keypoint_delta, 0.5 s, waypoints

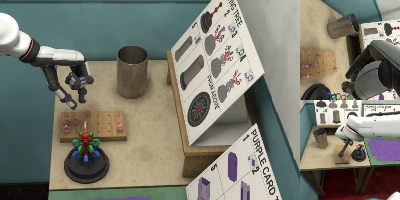R -147 980 1008, 37 86 -35, 69 -1 72, 0, tips 22 51 176, 23 82 178, 9 62 105, -14 57 94, -30 55 84. Base. Camera 1157, 4 69 72, 100 -6 0

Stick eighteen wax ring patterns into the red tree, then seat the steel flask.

R467536474513514567493514577t500500500i500500500m500500500r500500500l500500500 B500500500
